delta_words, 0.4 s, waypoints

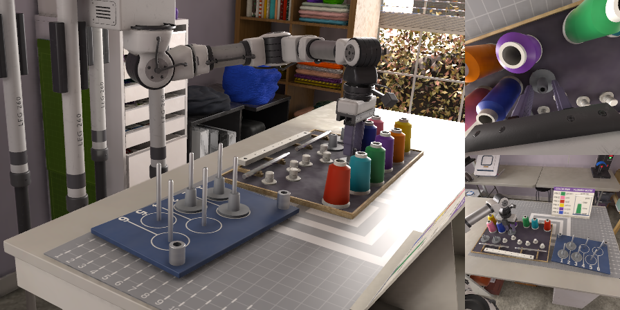R 298 389 1227, 0 100 -1, -59 0 -80, 37. Base. Camera 436, 1 32 95, 100 -4 0

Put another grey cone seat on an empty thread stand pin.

R right 0 close 35 B500500500
